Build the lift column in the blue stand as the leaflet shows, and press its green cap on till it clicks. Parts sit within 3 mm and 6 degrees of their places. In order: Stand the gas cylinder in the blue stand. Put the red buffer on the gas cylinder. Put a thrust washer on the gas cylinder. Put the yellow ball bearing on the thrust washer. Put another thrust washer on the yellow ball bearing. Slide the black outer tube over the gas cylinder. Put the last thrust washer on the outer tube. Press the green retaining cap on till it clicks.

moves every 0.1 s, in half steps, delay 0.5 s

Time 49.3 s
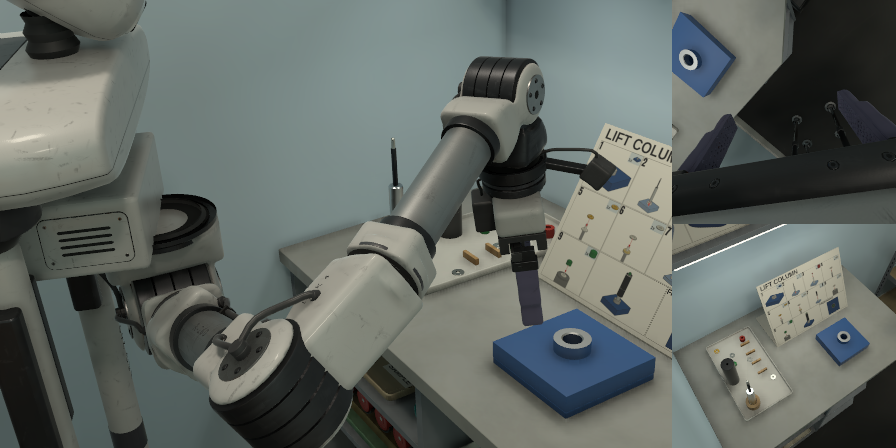C526 R546626462513599508492509401110e486605393

hold
B502502505
B507506516
B513512532
B520518548
B524523559
B527525566
B527526568
B526525567
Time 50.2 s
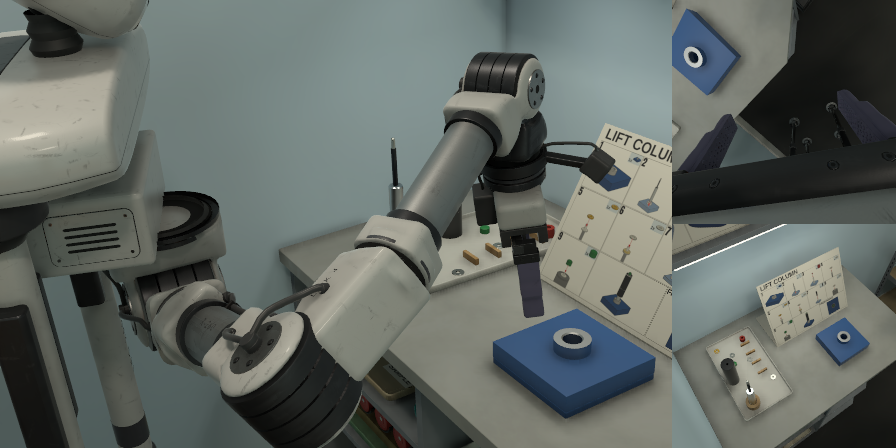C526 R547626468513599509495510401110e488605396

B524523560
B520519550
B515513536
B508507520
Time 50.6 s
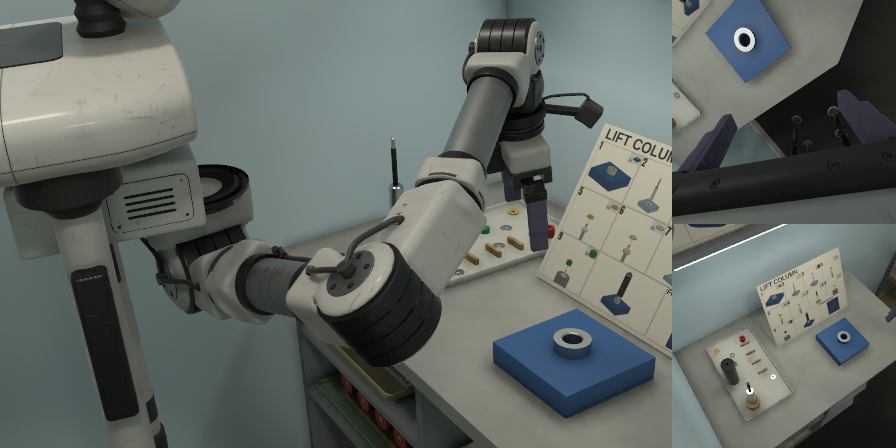C526 R553626508511599511513509401110e506605423

hold
hold
hold
hold
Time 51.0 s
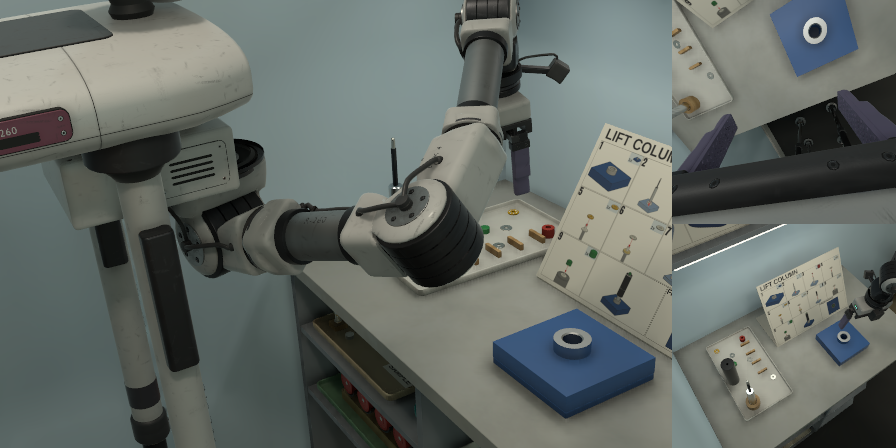C526 R551626546509599512529509405110e520605457

hold
R490508518498500499460e496478505
R480518538499498498460e496462513
R470526560499496498460e508466528
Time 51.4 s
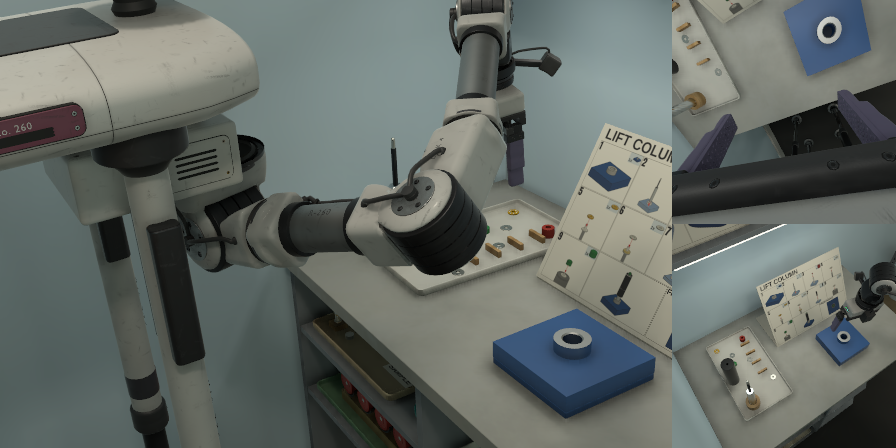C526 R551626549509599512531509405110e522605463

R461532574499494496500e525482543
R456534585500490494460e537494553
R455534589503486490464e543506565
R452532590503482488500e541506564
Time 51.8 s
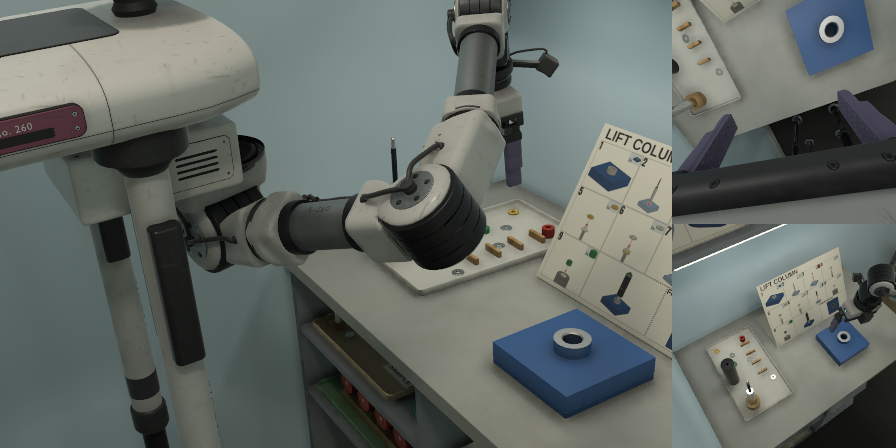C526 R549627552509599512531509405110e522603464

R452532590503478488500e535498571
R450530590504476487500e530492574
R450530590506476485500
R452530592506474485500
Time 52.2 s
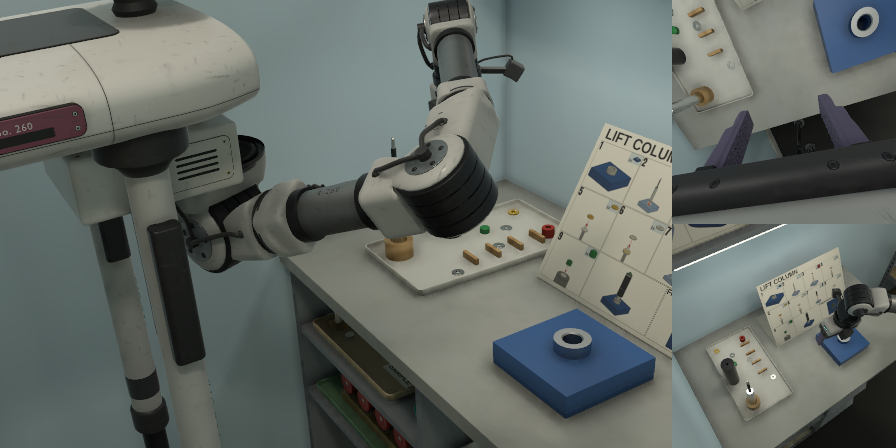C526 R541634568512599512537507407065e526598472

R452530592508472486500
R452532592510470486500
R454534591510468486500
R456538591510468486500
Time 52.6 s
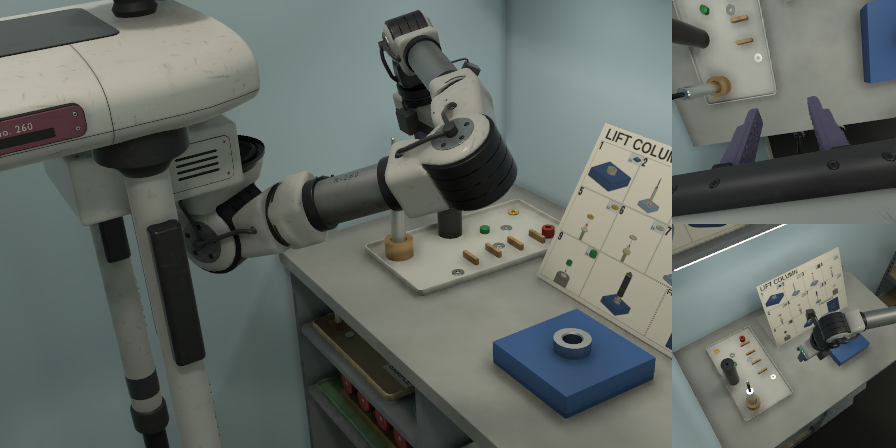C526 R531641587519597517552504415050e534598487

R461542590510470488500
R469548583509476490500
R479552569509480492500
R491548550506486495500
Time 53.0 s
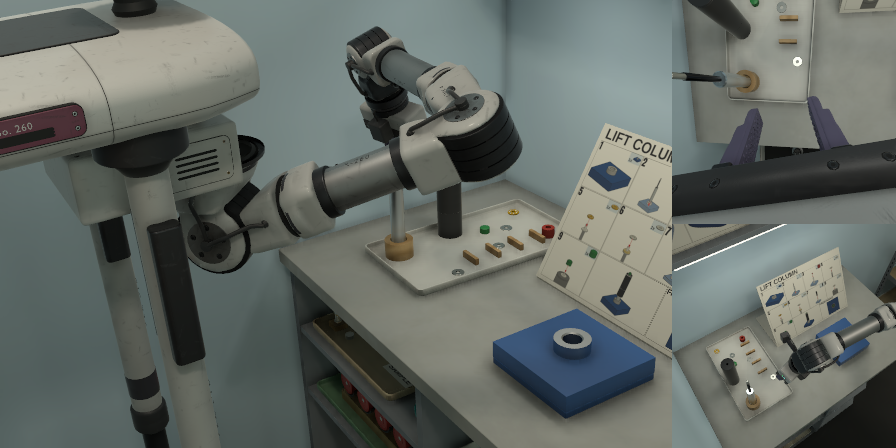C526 R521647607525593527569503427050e539597505

R504538530
R506522514500498500500
hold
hold
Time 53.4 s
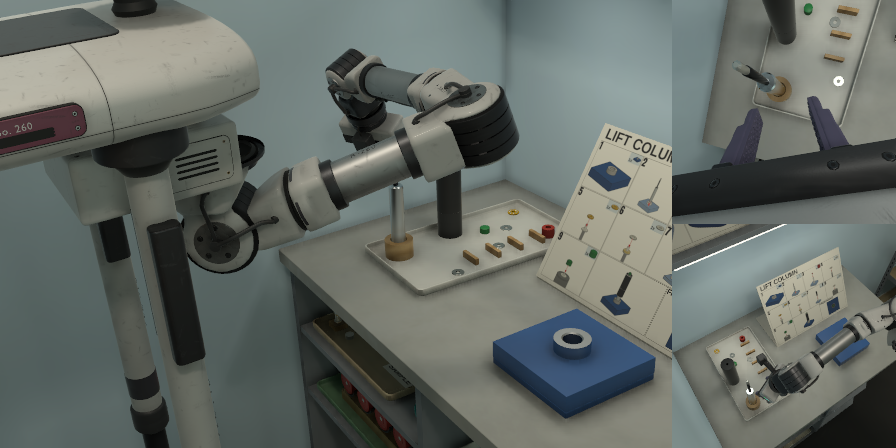C526 R513657625526589537582500443050e541599522

hold
hold
R503512505
R505526510
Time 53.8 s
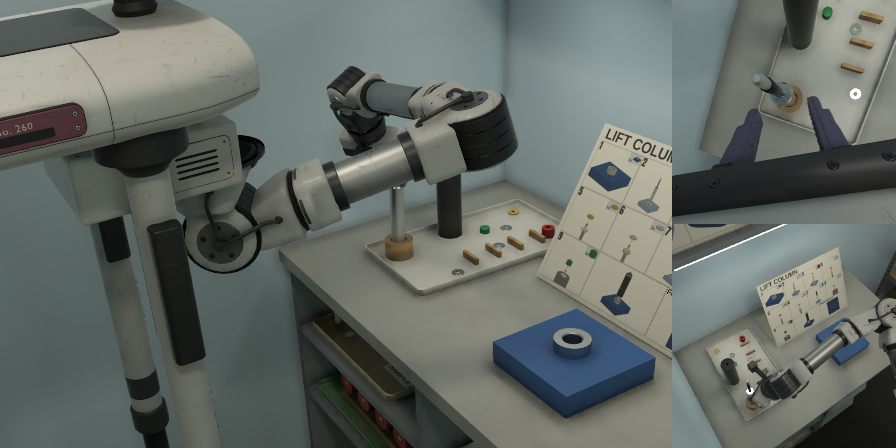C526 R513664631525588539585500447050e542604528

R509536517
R512538522
R511530520
R510522515
R503512509
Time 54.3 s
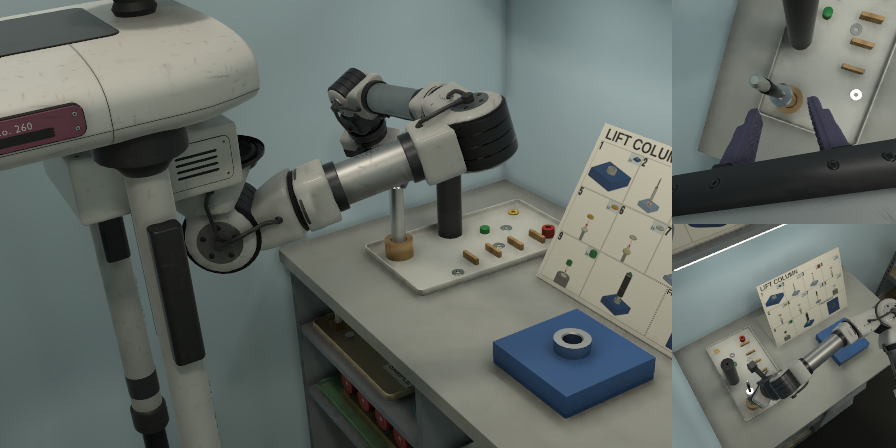C526 R514665631525588540585500447050e542604529

hold
hold
hold
hold
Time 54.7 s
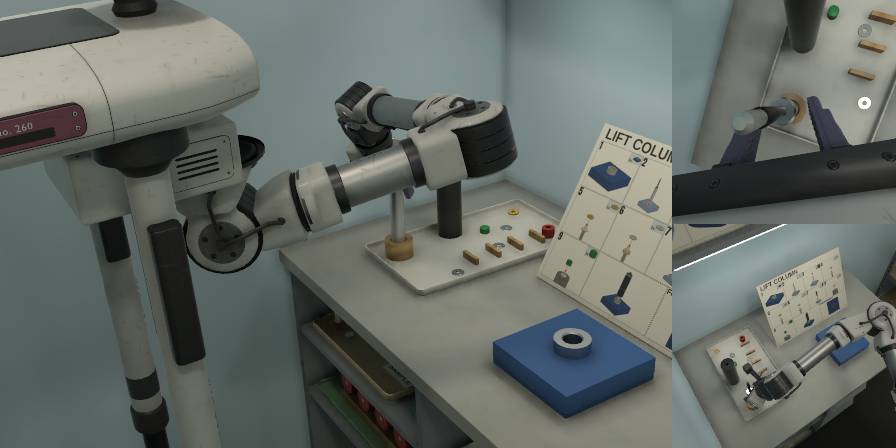C526 R516672635525588540585500447050e543609532

R502500501500500500460
R502500501500500500460
R500500500500500500460
hold
R500500500500500500460
hold
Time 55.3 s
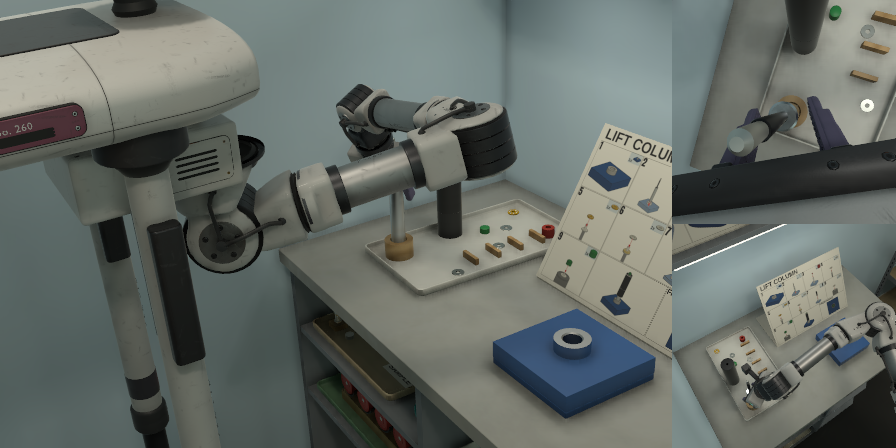C526 R516673636525588540585500447050e543610533

hold
hold
hold
hold
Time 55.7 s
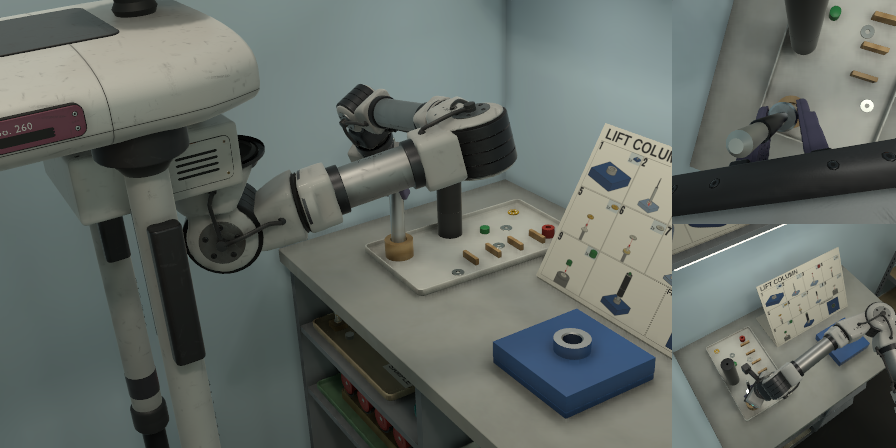C526 R516673636525588540585500447028e543610533

R500474500
R501448496
R511432478501504498500
R524432455501508498500
R541448427498512499500
R548466410500512500500
R554480401500514500500
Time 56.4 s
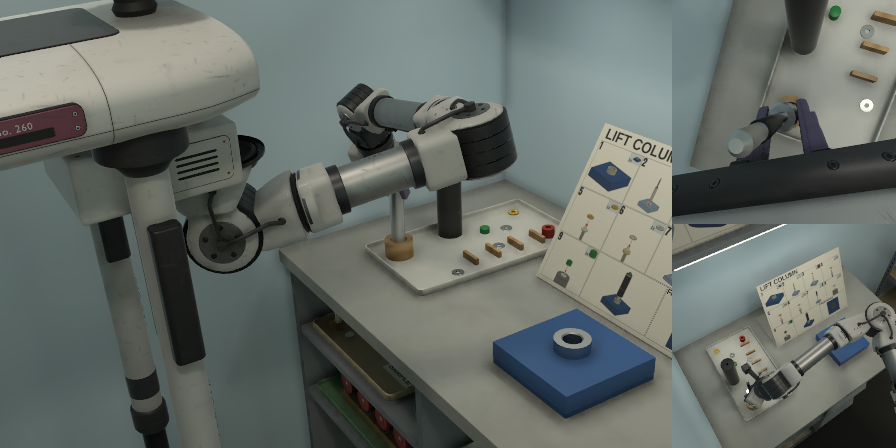C526 R516670636525589539585500447028e542607532

R555484400500514500500
R555488400500516500500
R553490399500516500500
R553490399500516500500e469516393
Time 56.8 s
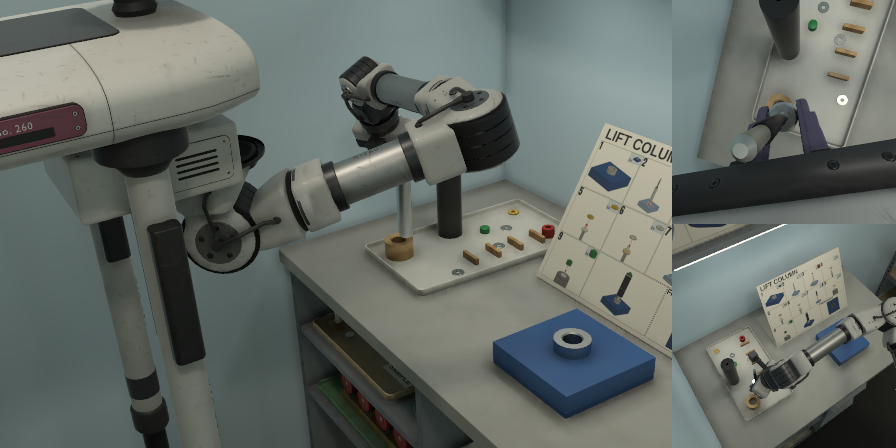C526 R521659627527589538582500442028e542602522

R556490398501514498500
R555492400501514498500
R555494400500516500500
R555494400500516500500
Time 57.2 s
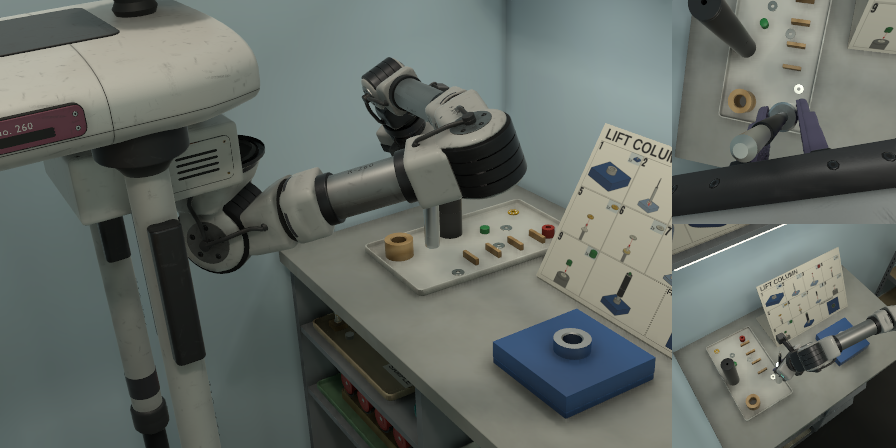C526 R532656606531589535575500434028e539602499

R556496398500516500500
R556496398500516500500
R557496400500516500500
R556498402500514500500
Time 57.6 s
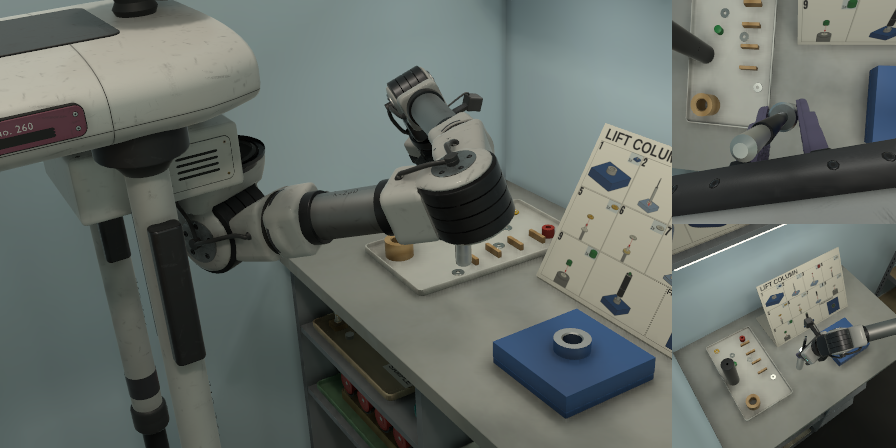C526 R544654585535588532568500426028e531605476

R556500402498514499500
R555502406498514499500
R554504418500514500500
R545510440500510500500
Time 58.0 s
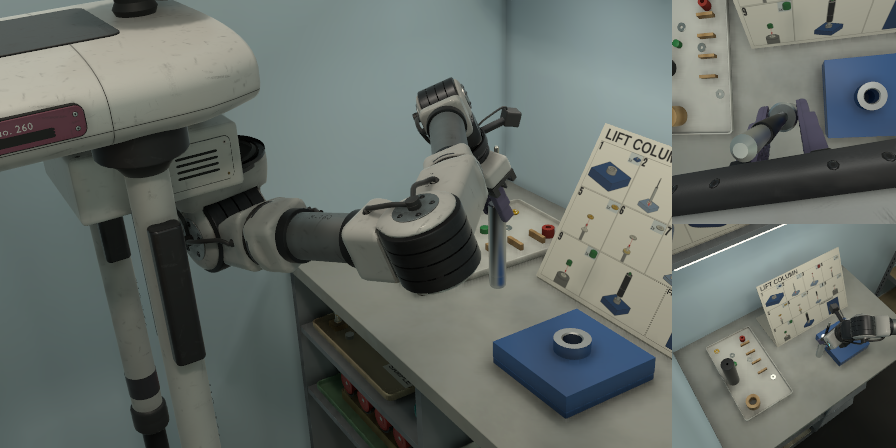C526 R555653563538588528559500419028e519609458

R532512462501508498500
R518508480
hold
hold
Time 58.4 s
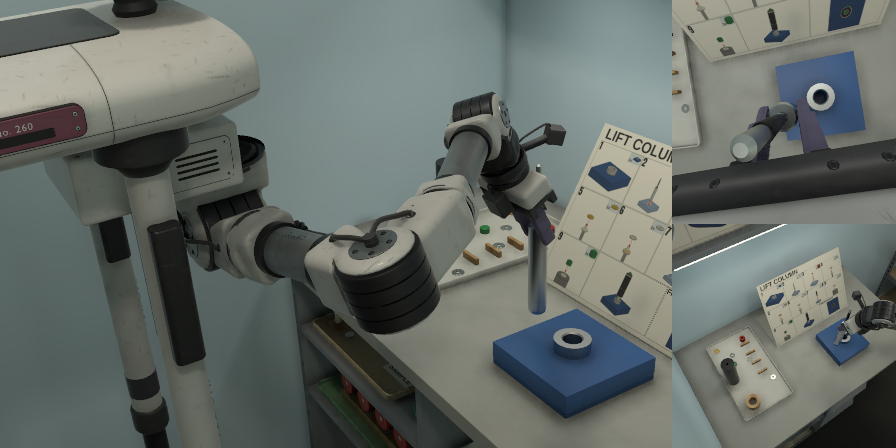C526 R567654543540589523550500413028e507613447

hold
R508508502498500501500
R516518503
R512522502
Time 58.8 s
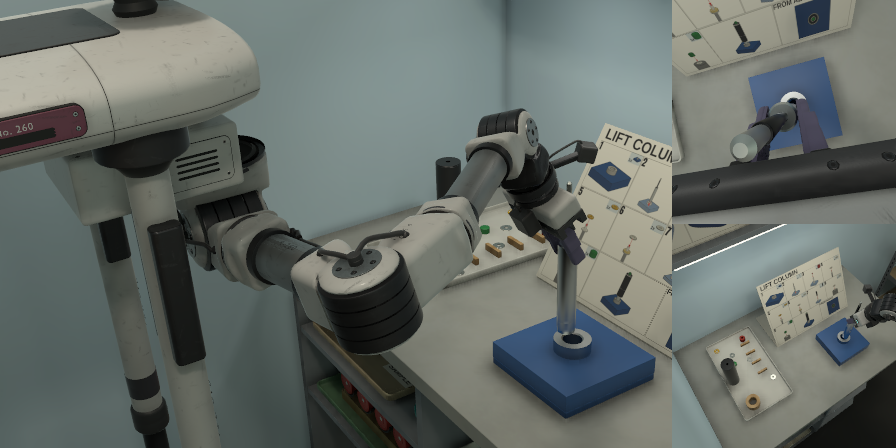C526 R575656533542588521545500411028e504616444

R504518499
R499510498
hold
hold
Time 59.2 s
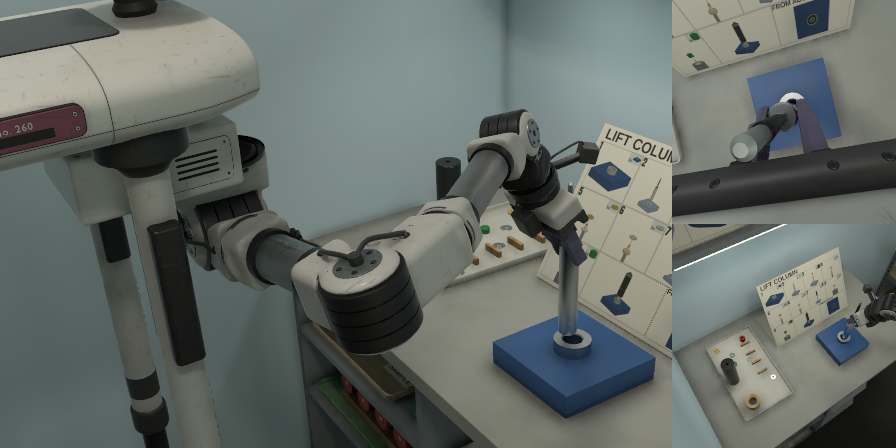C526 R576657533542589521545500411028e504616445

R499498502
R500500500
R500516500
R500530500
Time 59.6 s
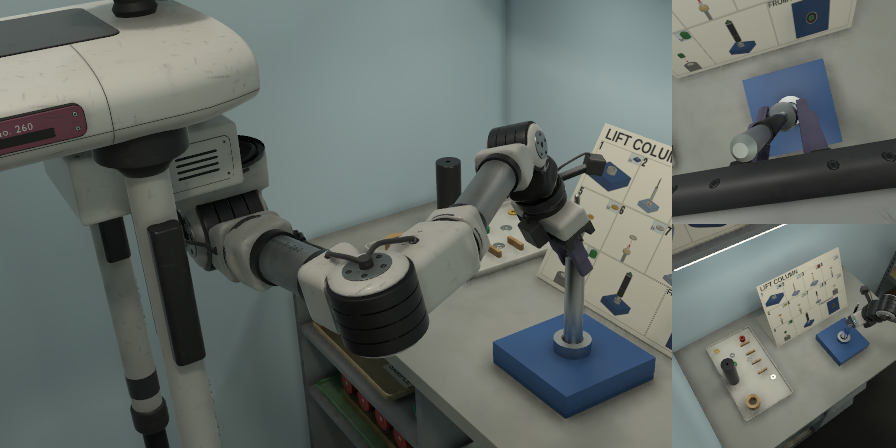C526 R577661534541589520545499411028e506618445

R500538500
R498536499
R498528499
R498518499
R500508500
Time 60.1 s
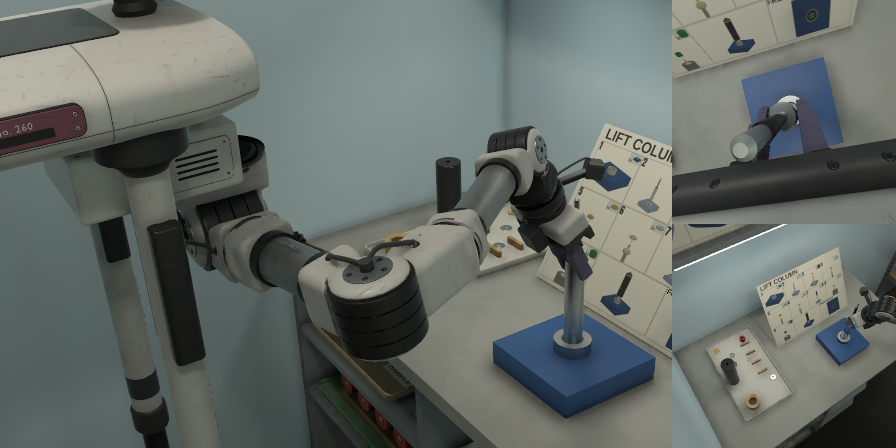C526 R577663534541589520545499411028e506619445

R500502500
hold
hold
R500498500
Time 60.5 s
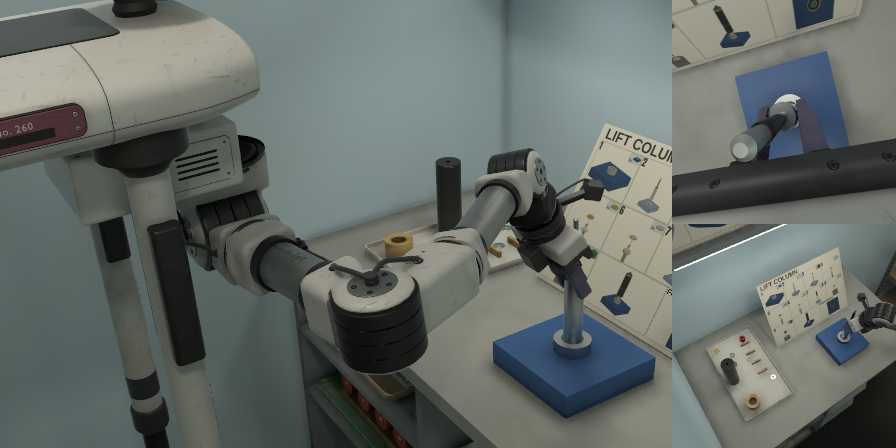C526 R577671534542589520545499411028e506623445

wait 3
R500500500500500500514
R501502498
R499502498
hold
R500502500
hold
R496492499
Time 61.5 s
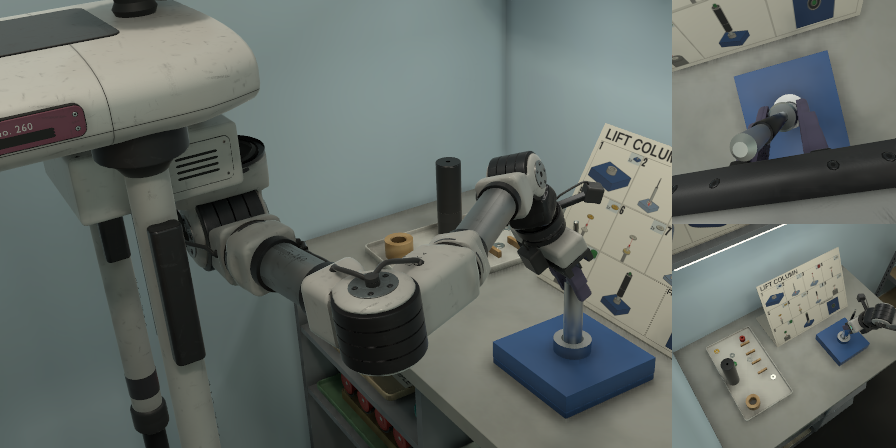C526 R577671534541589520545499411028e506623445

R485472494
R472450488
R459430490500498500500
R454424507
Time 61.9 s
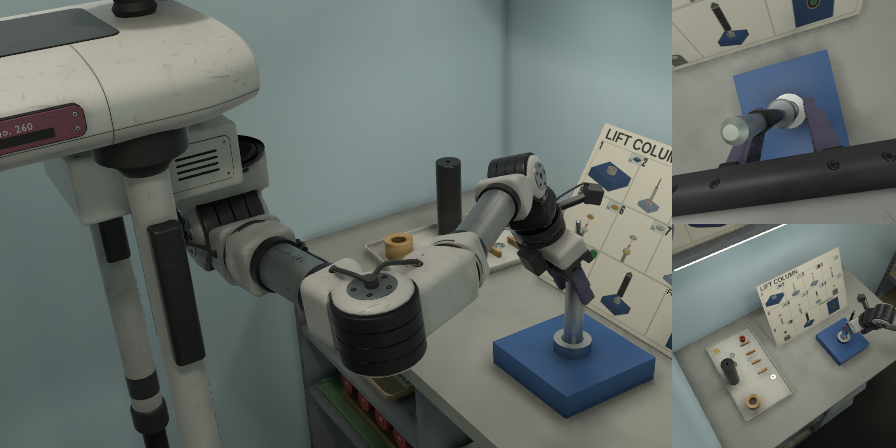C526 R577672533541589520545499411042e505623445

R453436546500494500500
R459460582499492502500
R474486603499490502500
R486502611499490502500
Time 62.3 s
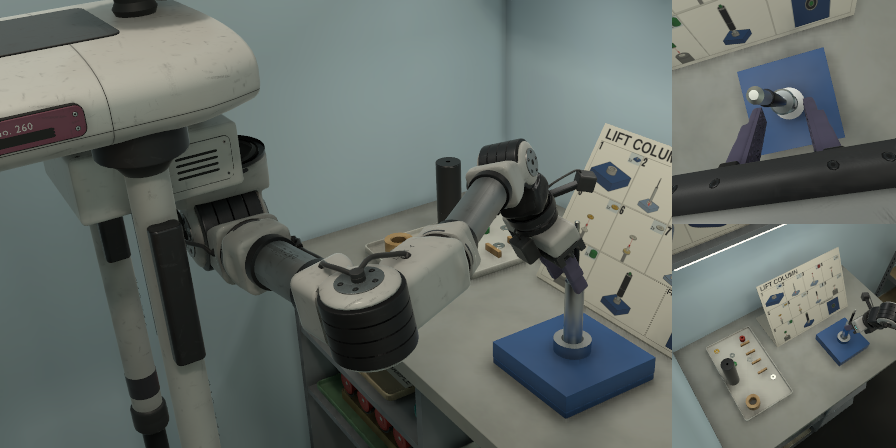C526 R573664532542589520545499411042e503621443

R496514611502490501500
R502520611502490501500
R509526611500490500500
R514530608500490500500
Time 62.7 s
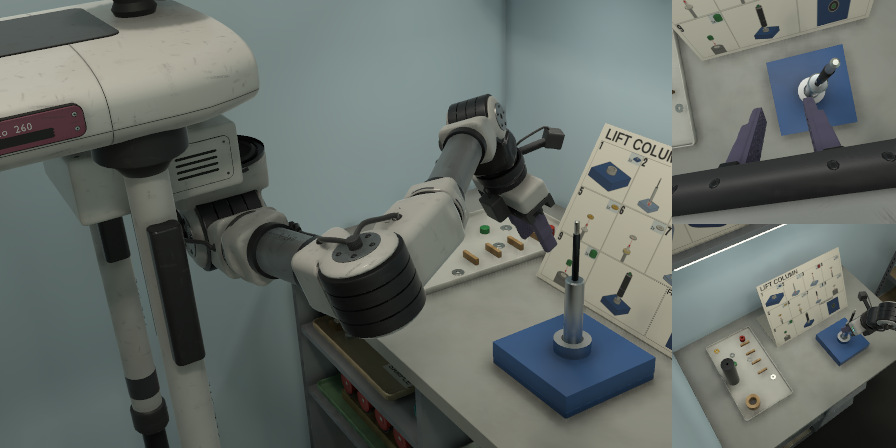C526 R564653543540589522549499413042e505612446

R518532608500490500500
R521534604500490500500
R524536603500490500500
R526538602502490501500
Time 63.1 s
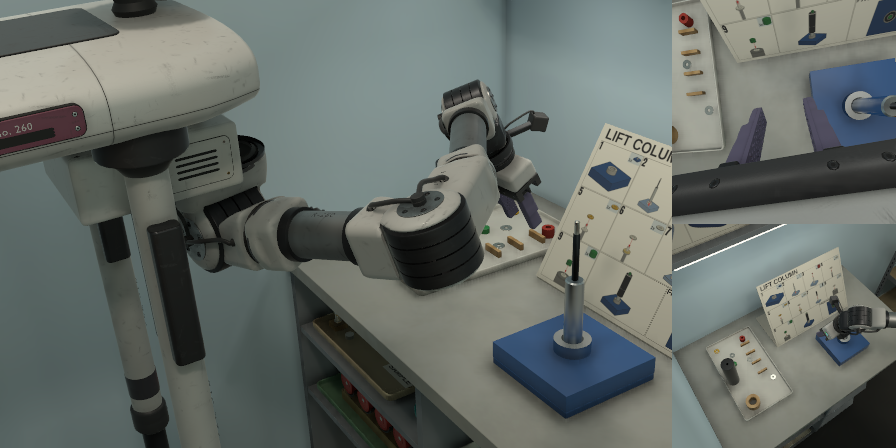C526 R564656567538589525555500416042e521609461

R530540601502492499500
R533542600501492498500
R535542598500492500500
R538544595500490500500
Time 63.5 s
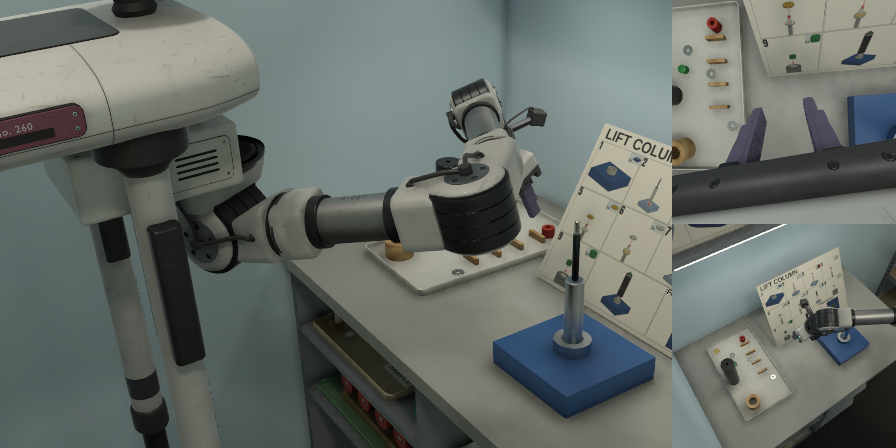C526 R568663589536589527561499421042e535610481

R542548592501490498500
R544550590501492498500
R547552589501492498500
R546556583501492498500
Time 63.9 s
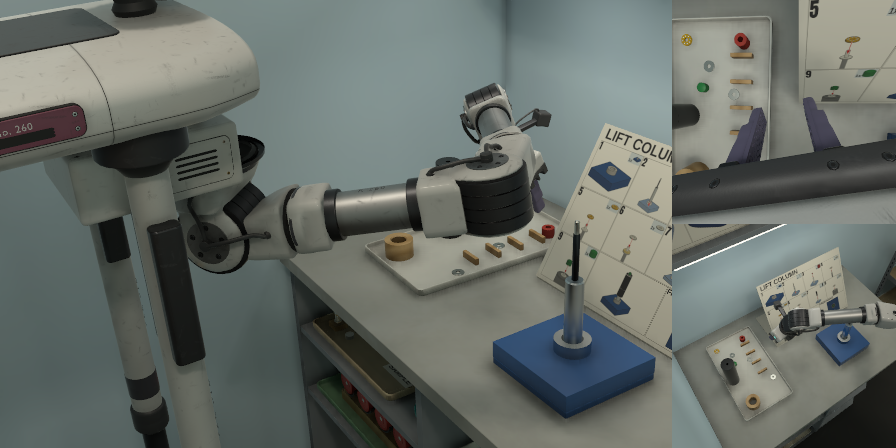C526 R574671611534589529566500425042e543615501

R543560571502494501500
R536558555502496501500
R525552535501496498500
R516540517
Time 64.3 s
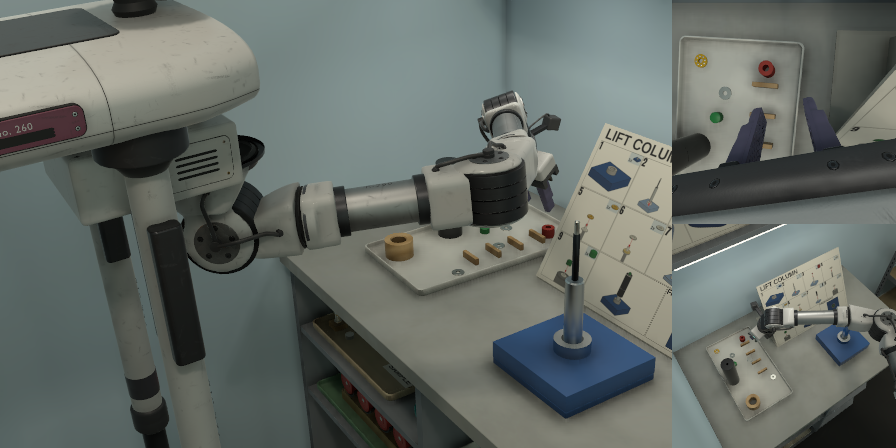C526 R584682633532590531571500430042e545624527

R509522505
hold
hold
R497500497
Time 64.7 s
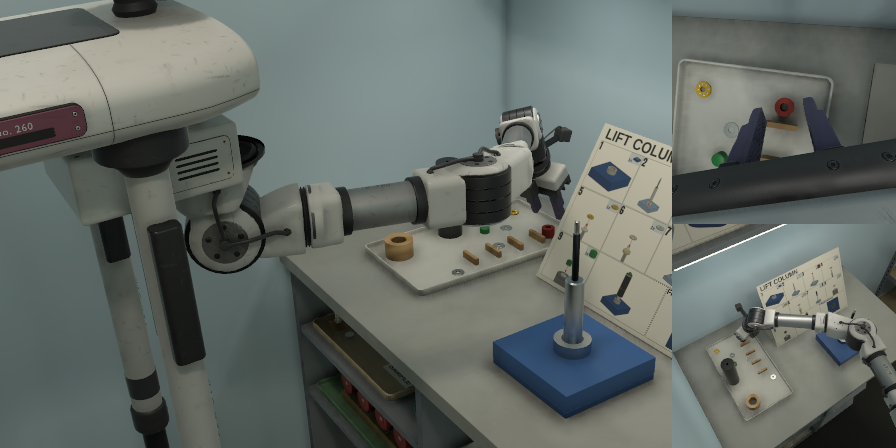C526 R591694646530590533574500433042e543632542

R491502495
R493512496
R497524497
R498530499
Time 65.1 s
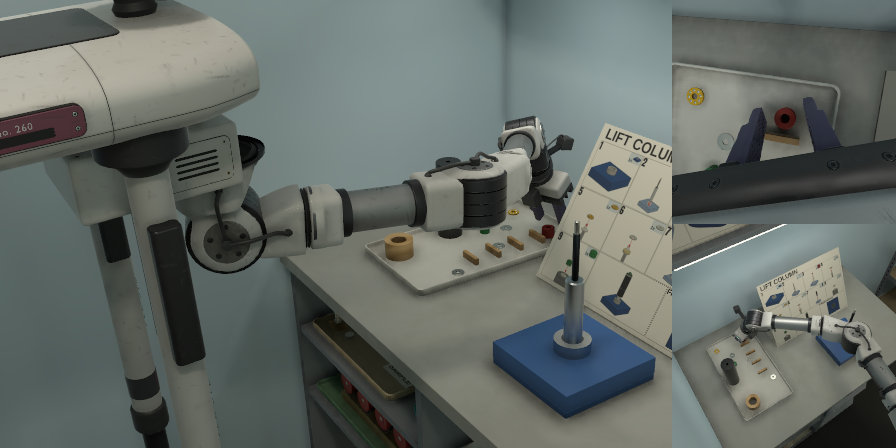C526 R592697647530589533574500433042e542634543

R500526500
R500514500
hold
hold
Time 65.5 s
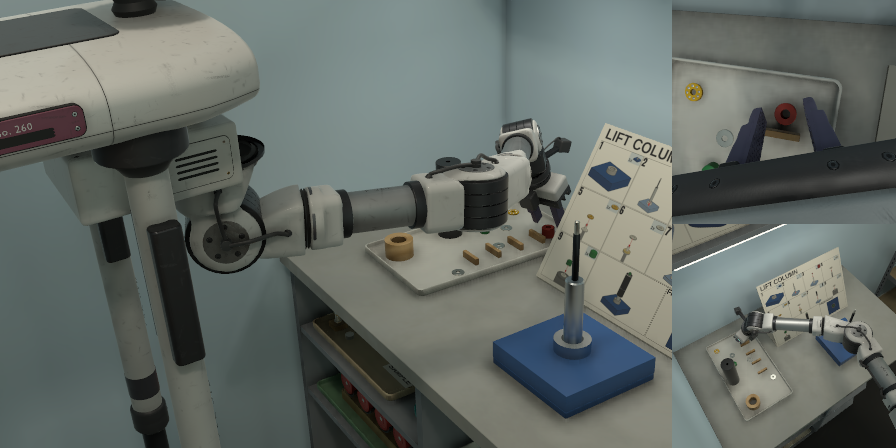C526 R591698646530589533574500433042e542634542

hold
R500500500500500500479
hold
hold
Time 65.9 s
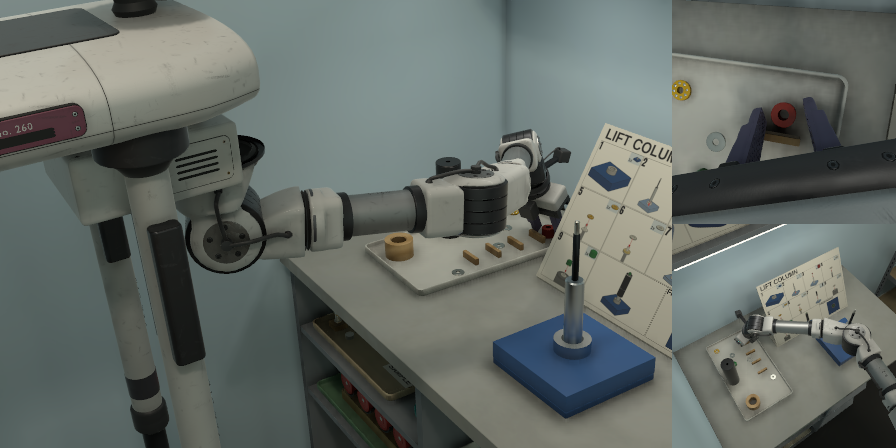C526 R591703646530589533574500433042e542637543

hold
hold
hold
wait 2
R496478493
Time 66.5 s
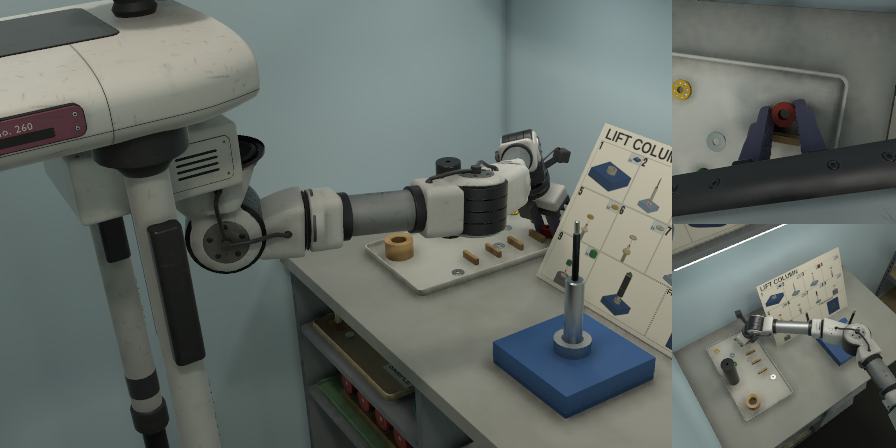C526 R591703646530589533574500433024e542637543

R491456483500502500500
R484436464500504500500
R474430446500506500500
R471428431500508500500
R467432421500508500500
R467436415499508502500
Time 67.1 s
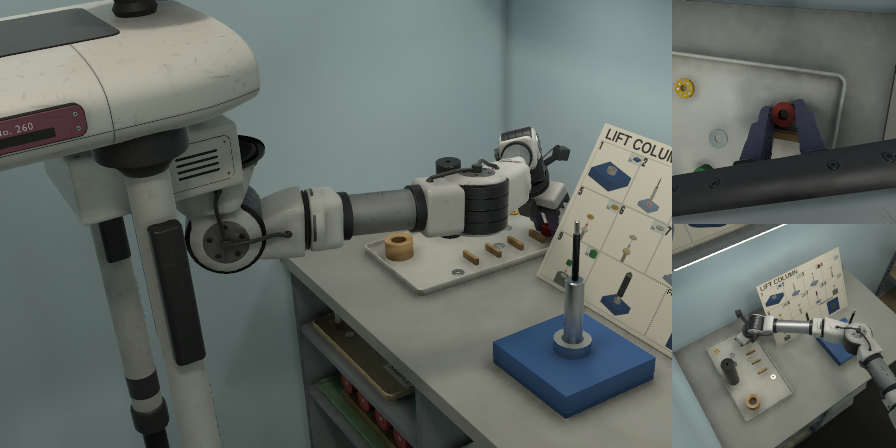C526 R590700645530589533574500433023e542636542

R468438411499508502500
R471440408499508502500
R474444407499508502500
R476446405499508502500
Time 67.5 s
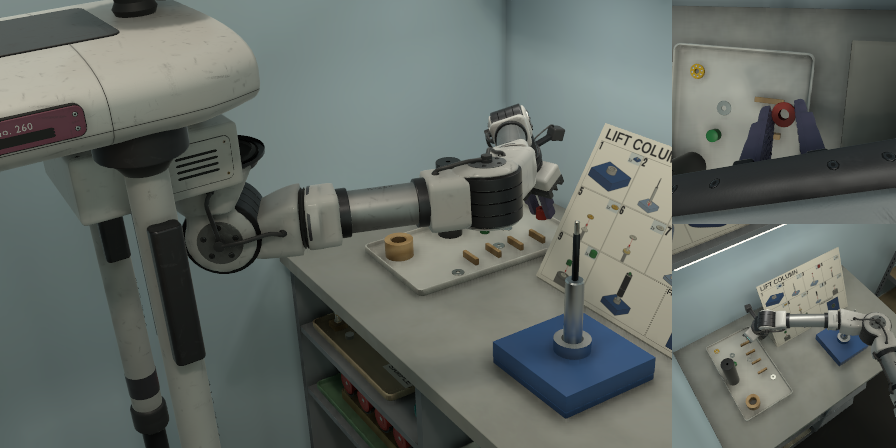C526 R584685633533589532571499429023e545627529

R478446406499510502500
R481448403499510502500
R484450401500510500500
R486450400500510500500
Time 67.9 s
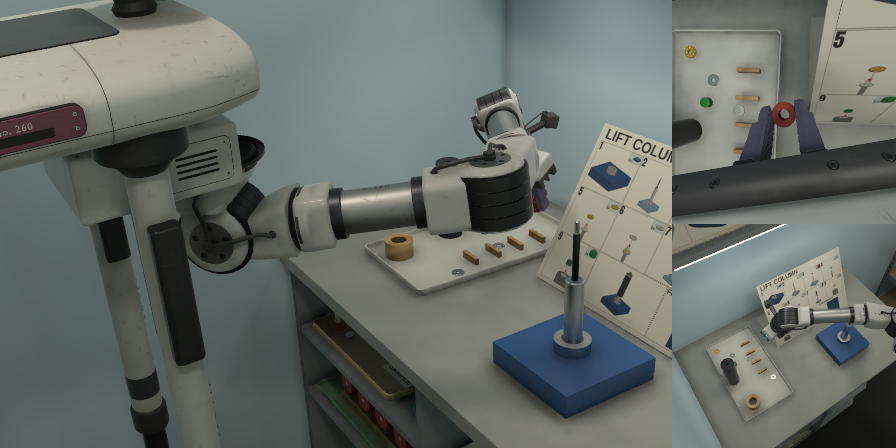C526 R578672614534589530566500425023e544618509

R488450400499508502500
R490450399499508502500
R493452398499510502500
R497454397500510500500
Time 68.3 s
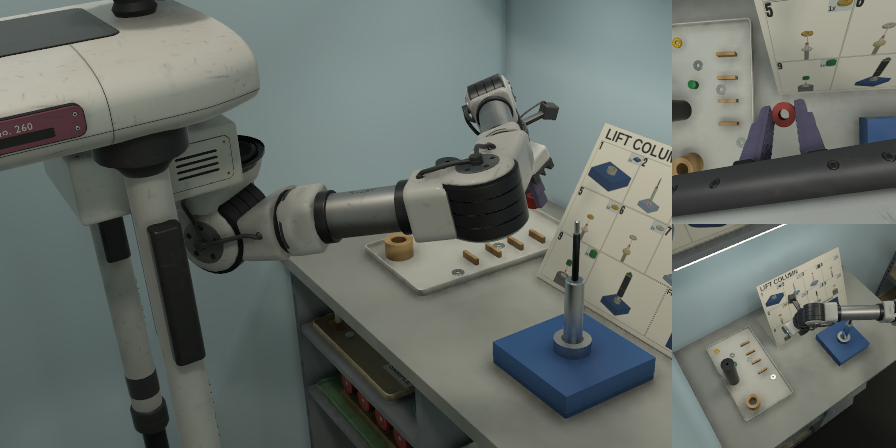C526 R573661594536589528561500421023e539611490

R500456396500510500500e438498427
R502458394500510500500e437506431
R506460395499508502500
R509464400499508502500
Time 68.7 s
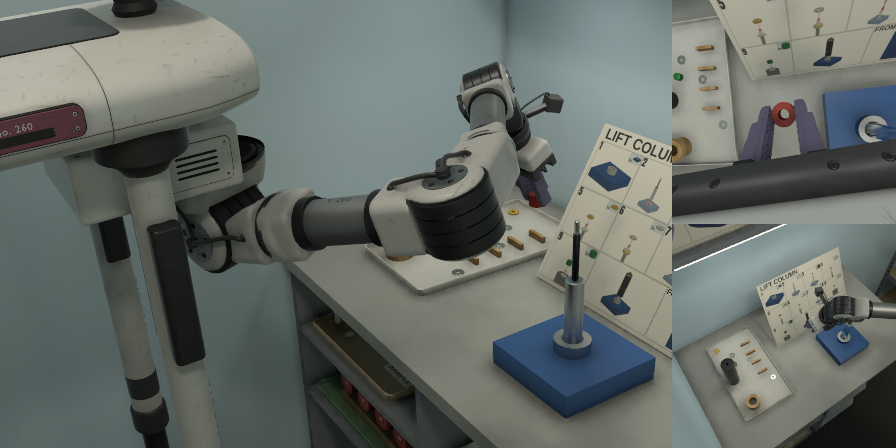C526 R571651572538589525556500417023e529606472

R512470410500508500500
R510486430498508499500
R509498450
R506502475
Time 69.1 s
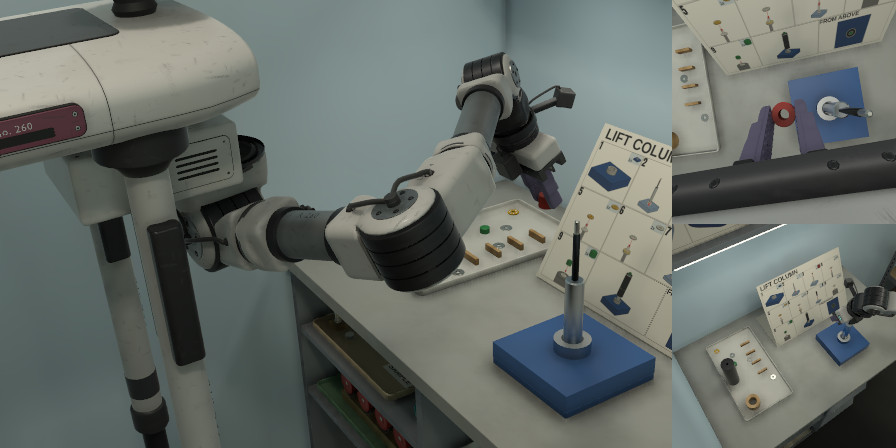C526 R571641548539589522549500413023e512606453

R503500490500502500500
hold
hold
R510502507
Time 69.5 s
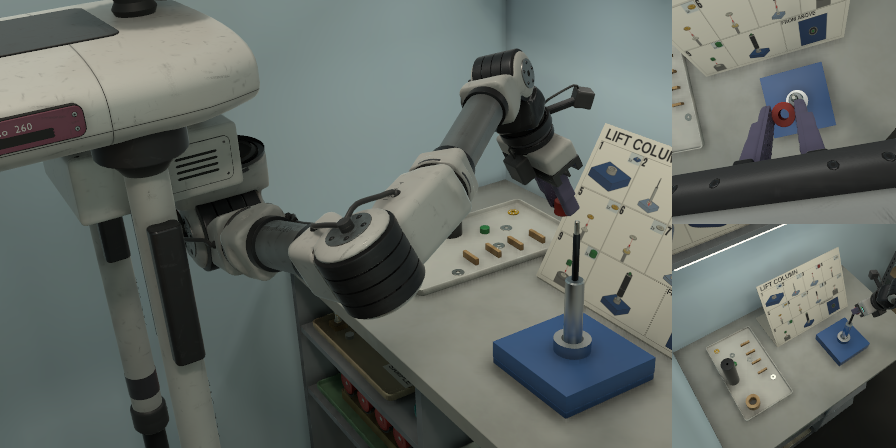C526 R572637534540589520545500411023e504607447

R519504512
R521506513
R516510509
R509514505
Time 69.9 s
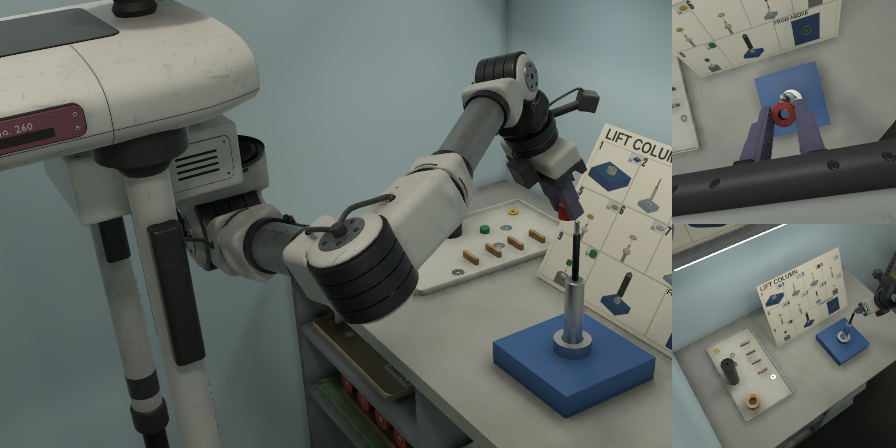C526 R573637531541589520544500410023e502608445

R503518503
R500520500
R500520500
R500514500
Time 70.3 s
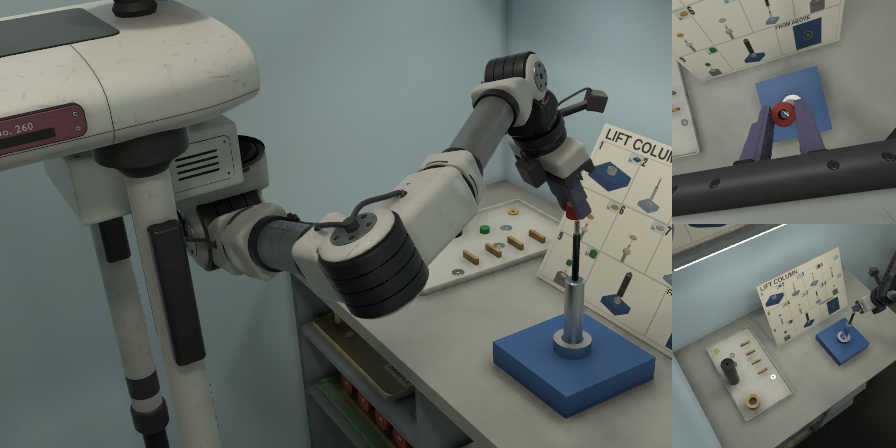C526 R576638533540589520544500410023e505607447

R500508500
R500504500
hold
hold
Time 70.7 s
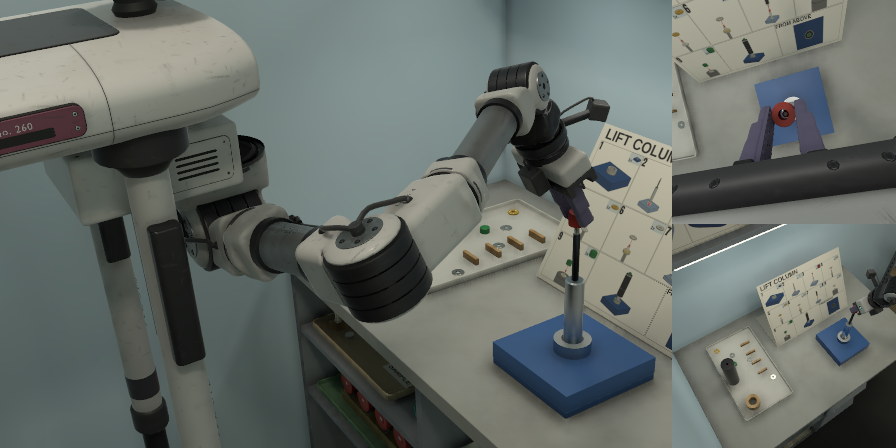C526 R577642534540589520544500410023e506609448

hold
R501500498
hold
R501502498
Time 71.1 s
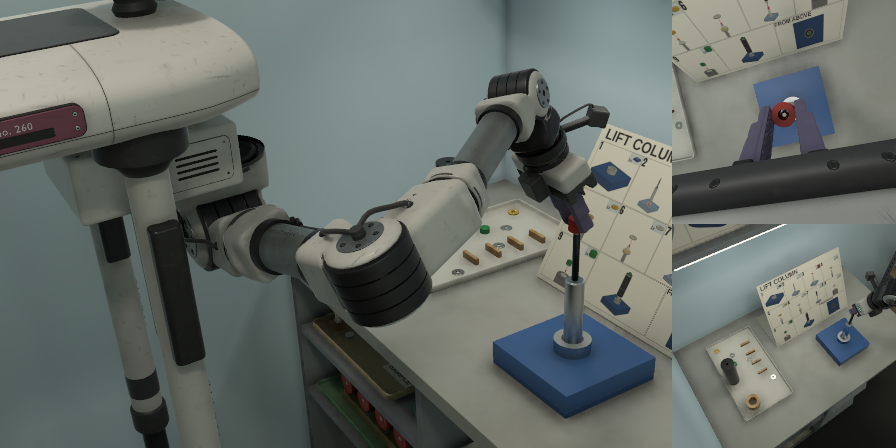C526 R577644534541589520544500410024e506610447

R500504500
R500506500
R500506500
R500506500
R500504500
R500504500
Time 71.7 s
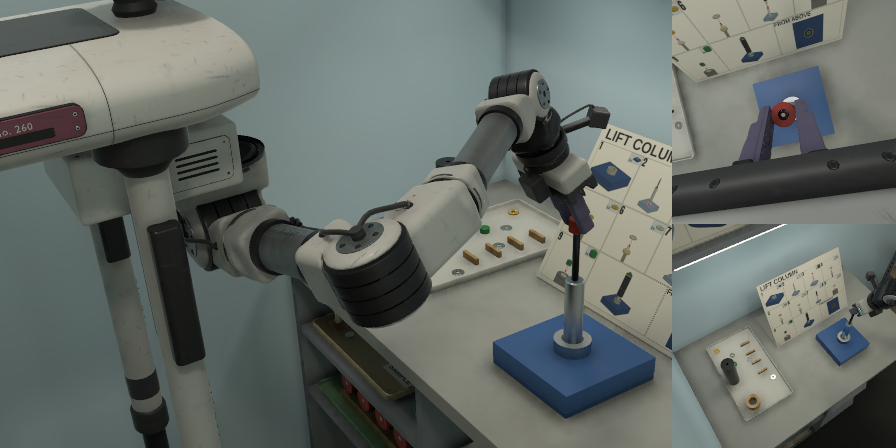C526 R577644534541589520544500410024e506610447

R500504500
R500504500
hold
hold
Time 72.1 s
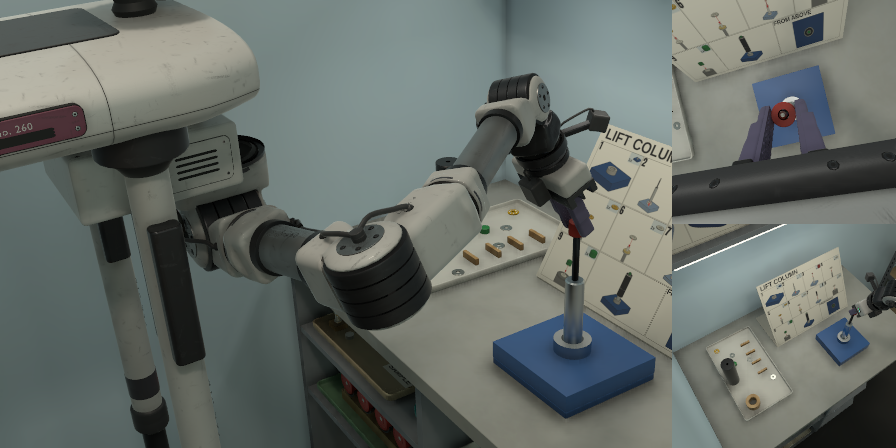C526 R577645534541589520544500410024e506611447

hold
R500518500
R500536500
R500550500
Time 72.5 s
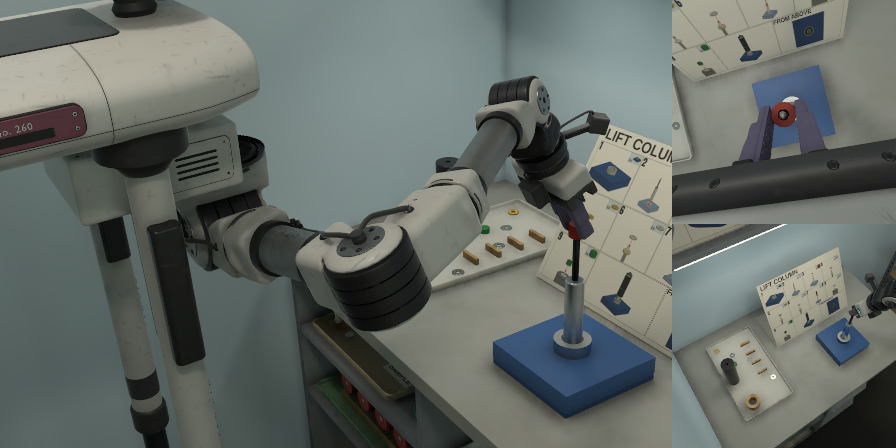C526 R577646534541589520544500410024e506611447

R500554500
R498552501
R498544501
R500532500
R501522498
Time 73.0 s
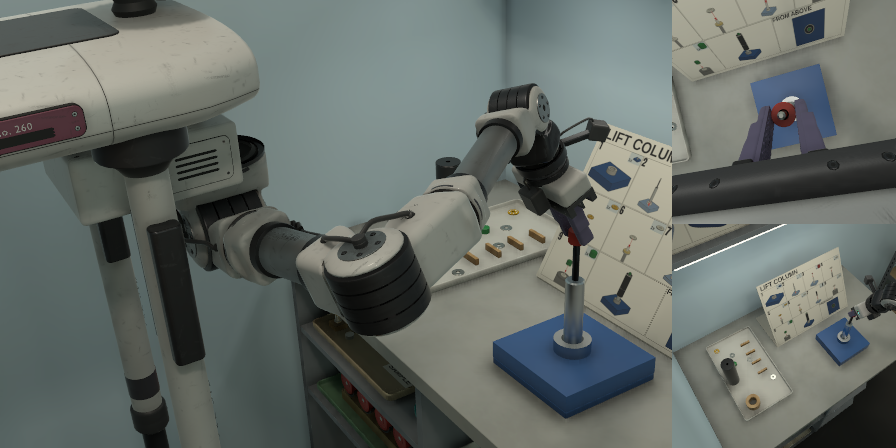C526 R577650534540589520544500410024e506613446

R500512500
hold
R500500500
hold
